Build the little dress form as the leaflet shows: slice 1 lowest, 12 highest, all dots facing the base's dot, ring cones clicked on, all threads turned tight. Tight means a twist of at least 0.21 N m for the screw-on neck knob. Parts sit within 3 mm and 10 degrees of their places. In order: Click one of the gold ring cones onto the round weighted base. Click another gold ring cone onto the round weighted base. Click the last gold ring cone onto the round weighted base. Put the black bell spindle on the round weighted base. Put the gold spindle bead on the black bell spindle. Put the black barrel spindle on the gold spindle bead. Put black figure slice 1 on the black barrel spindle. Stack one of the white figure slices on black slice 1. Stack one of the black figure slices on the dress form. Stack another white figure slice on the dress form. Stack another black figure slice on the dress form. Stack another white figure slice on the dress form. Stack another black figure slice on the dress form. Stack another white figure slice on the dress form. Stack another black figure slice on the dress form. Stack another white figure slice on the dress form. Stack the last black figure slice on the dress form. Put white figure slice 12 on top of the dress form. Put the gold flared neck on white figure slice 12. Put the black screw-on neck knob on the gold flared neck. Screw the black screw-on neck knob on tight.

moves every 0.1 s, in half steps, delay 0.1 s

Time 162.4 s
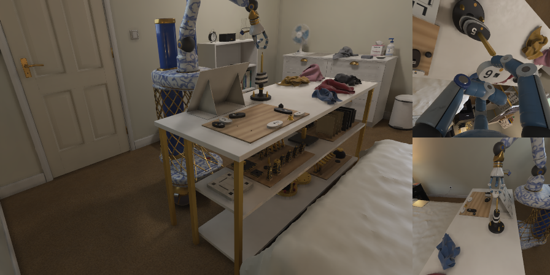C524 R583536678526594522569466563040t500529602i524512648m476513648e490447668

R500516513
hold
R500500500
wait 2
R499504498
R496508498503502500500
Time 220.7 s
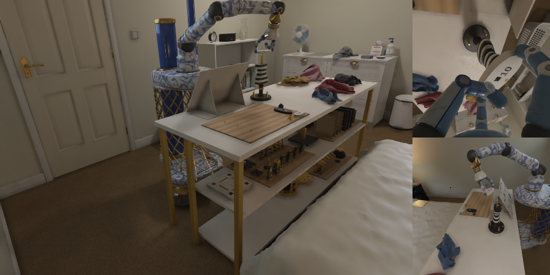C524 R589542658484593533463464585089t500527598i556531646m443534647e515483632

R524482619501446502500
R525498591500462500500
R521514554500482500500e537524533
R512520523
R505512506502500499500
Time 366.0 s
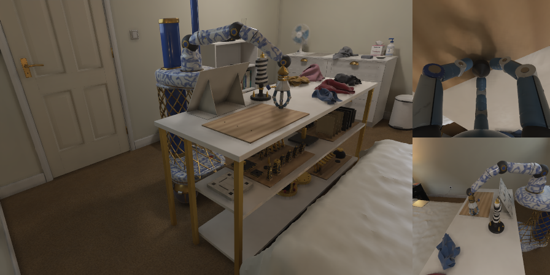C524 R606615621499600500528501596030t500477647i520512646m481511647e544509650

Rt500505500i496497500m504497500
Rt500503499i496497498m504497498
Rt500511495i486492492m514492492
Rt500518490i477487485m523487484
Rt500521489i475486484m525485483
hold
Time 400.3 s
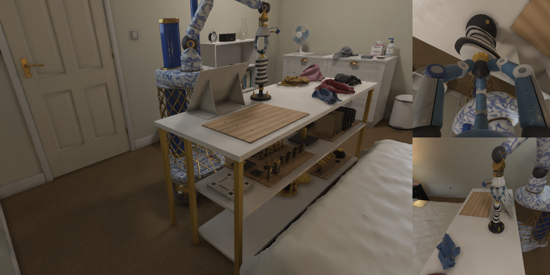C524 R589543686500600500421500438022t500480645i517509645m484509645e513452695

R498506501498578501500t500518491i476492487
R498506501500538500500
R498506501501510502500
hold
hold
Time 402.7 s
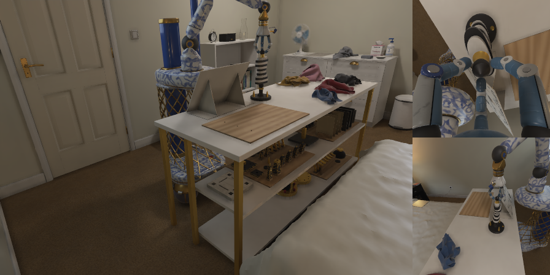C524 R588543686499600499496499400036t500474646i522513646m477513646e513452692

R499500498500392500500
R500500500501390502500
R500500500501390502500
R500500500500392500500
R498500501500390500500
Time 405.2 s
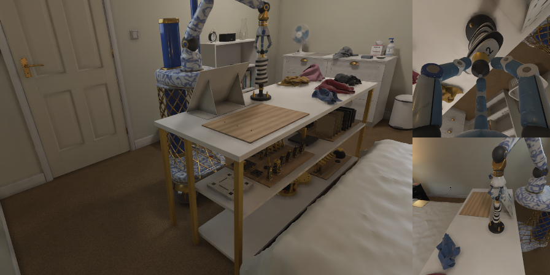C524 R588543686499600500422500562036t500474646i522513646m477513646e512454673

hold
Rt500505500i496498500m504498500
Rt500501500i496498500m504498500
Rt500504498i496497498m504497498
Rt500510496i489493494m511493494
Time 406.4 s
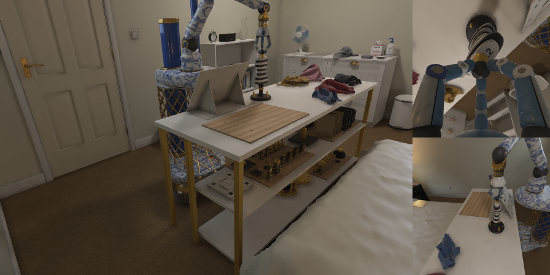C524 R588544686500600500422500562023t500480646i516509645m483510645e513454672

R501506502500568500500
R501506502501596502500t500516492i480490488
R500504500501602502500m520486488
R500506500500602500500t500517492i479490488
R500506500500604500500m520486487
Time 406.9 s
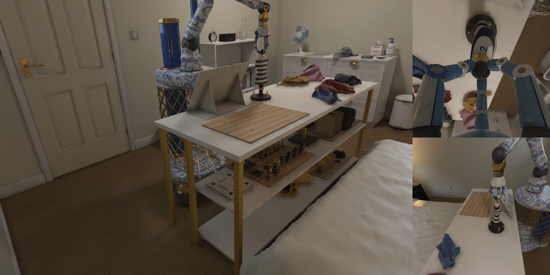C524 R588544686500600500469500595022t500481645i516508645m484511645e513453676

R502504499500604500500
R502506499500604500500
R502506499500604500500
R500506497501604502500
R500506497501602502500
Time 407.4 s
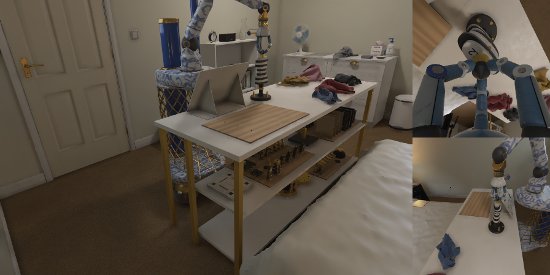C524 R588544686500600499557500582022t500481645i516509645m484511645e512452681

R500506497500602500500
R500506497500604500500t500516492i478491488m519485488
R499506496500604500500
R499506496500604500500
R499506496498604501500
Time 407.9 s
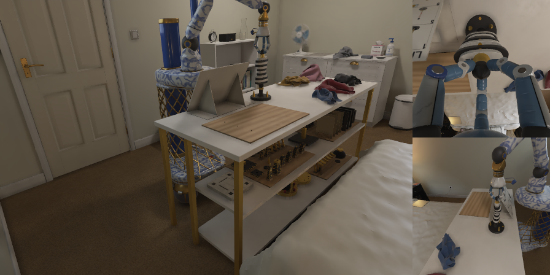C524 R589544686500600500600500506022t500481645i517509645m484511645e513452685

R499506496500604500500
R498506497500602500500
R496506495500586500500
R498506497501564502500
R498506497500548500500i477493488m518484488
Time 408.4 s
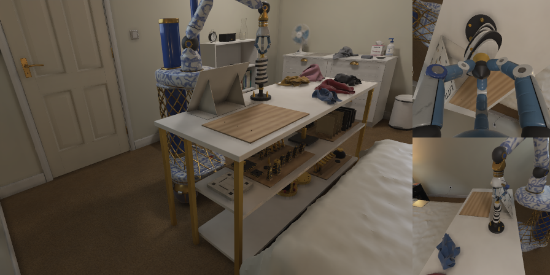C524 R589544686500600500568500427022t500481645i517508645m484511645e513452688

R498506497498544501500
R496506498498544501500
R498506497501544502500
R496506498501542502500
R496508498500542500500i476495488m517483488
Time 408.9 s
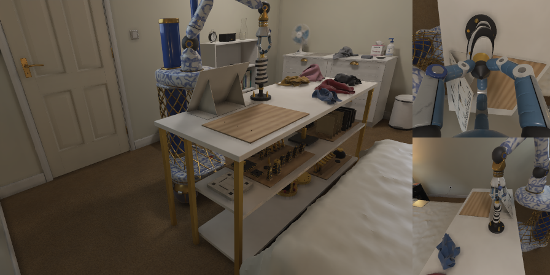C524 R589544686500600500534500406022t500481645i517508645m484511645e513452690

R497506500498536501500
R496506498498526501500
R496506498501518502500i475496488m517481488
R496506501501514502500
R496506501501514502500
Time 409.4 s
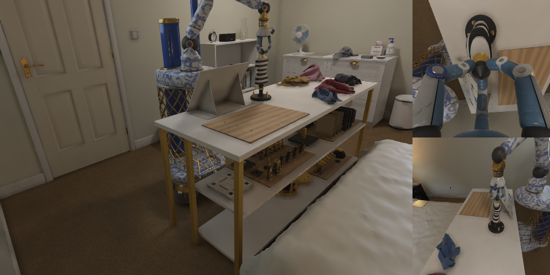C524 R589544686500600500509500400022t500481645i517507645m485512645e513452691

R497508502500516500500i475497488m516480488
R497508502500516500500
R497506502500516503500
R497506500500516503500i474498487m516480487
R497506500501516502500
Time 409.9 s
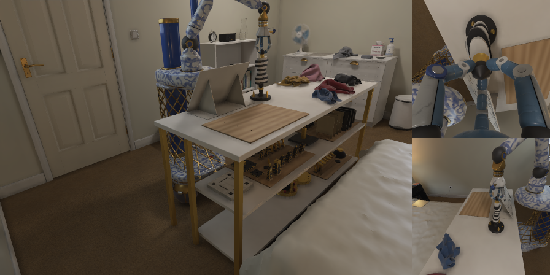C524 R588544686500600500497500400022t500481645i517507645m484511645e513452691

R497506502500516500500
R497508502500516500500
R497506502501516502500t501516492i474499487m516478487
R497506502501516502500
R500500500500498500500
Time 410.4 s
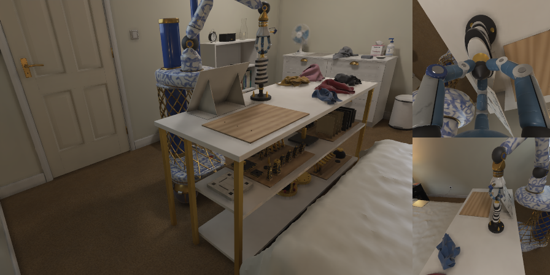C524 R589544686500600500484500401022t500481645i517507645m484512645e513452692

hold
Ri474500487
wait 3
R498504501
R498506501500504500500
R498508501500512500500
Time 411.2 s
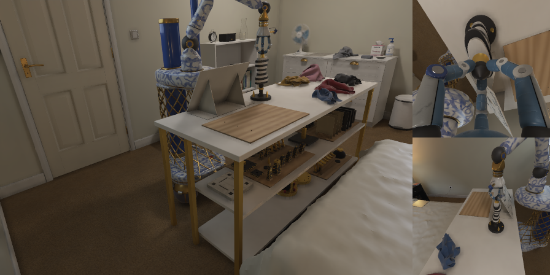C524 R589544685500600499486499401022t500481645i516508645m483511645e513452692

R497506502500520500500t501516492i475500488m516478486
R497506502500518500500
hold
hold
R500500500500500500500t501516492i474500487m518478485
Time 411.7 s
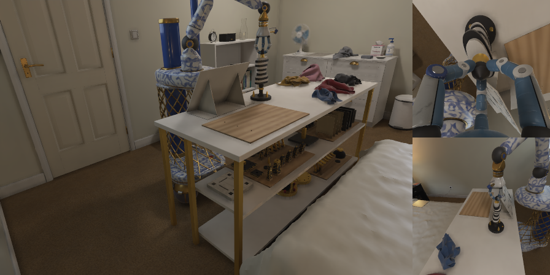C524 R589544685500600499476499403022t500481645i516508644m483511645e513452692

hold
hold
hold
R500500500500500500500
Rt501516492i474501488
hold
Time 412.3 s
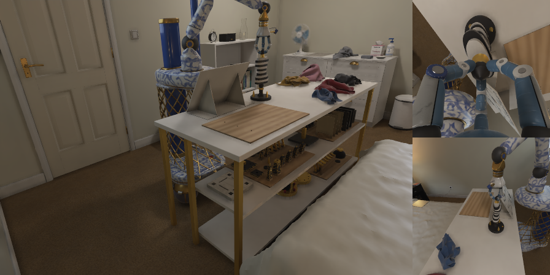C524 R589544685500600499478499402022t500482645i515509644m482510645e513452692

hold
Ri476499488m520480485
Rt500507497i490497496m510491495
Rt500499500i500500501m501500500
Ri501501500m499500500
Rt500499500i501502500m498500500
Rt500498500i501502499m498500500
Rt500497500i501502500m498501500
Ri501502500m498501500
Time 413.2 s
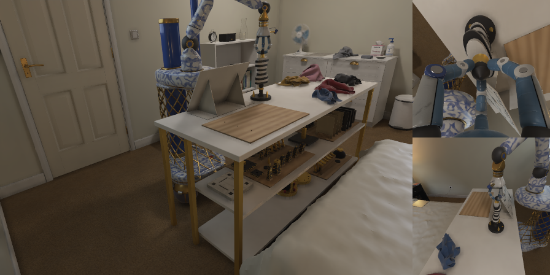C524 R589544685500600499477499403028t500479645i518510645m479512646e513452692

Rm499500500
Rt500498500i503502500m499500500
Rt500497501i504502501m499500500
hold
Rt500498501i503501501
Rm499501501
hold
Rt500499500
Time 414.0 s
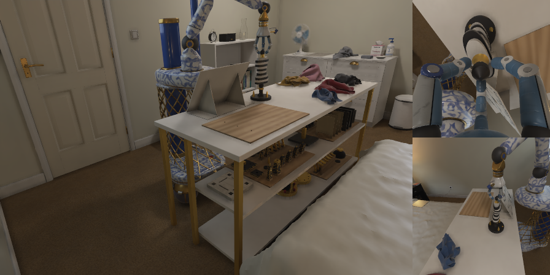C524 R589544685500600499477499403037t500474646i523513646m477513647e513452692

R498492501500502500500t500493500i506503500m495503500
R497478502501504502500t500488500i511506500m490506499
R497454502t500487500i512507500m488507499
R500430500t500491500m491505500
R500412500
R499408498
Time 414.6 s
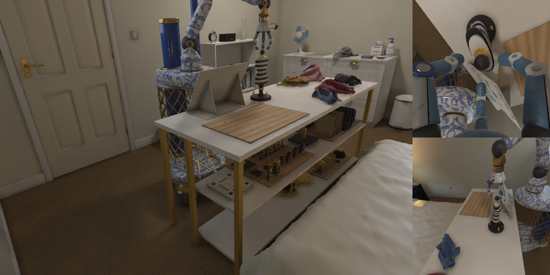C524 R589535686500600499475499403063t500460647i534520646m466520646e510450692

R500420500
R500442500
R500468500
hold
R500498500
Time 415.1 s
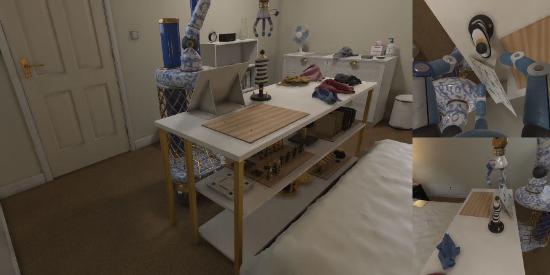C524 R589517686500600499476499403067t500459647i536521646m464521647e508449692

hold
hold
hold
hold
hold
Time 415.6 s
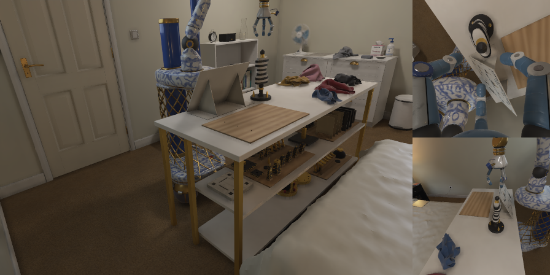C524 R589517686500600499475499403067t500459647i536521646m464521647e508449692

hold
hold
hold
hold
hold
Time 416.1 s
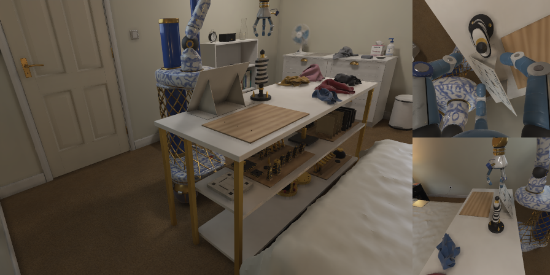C524 R589517686500600499475499403067t500459647i536521646m464521647e508449692

done
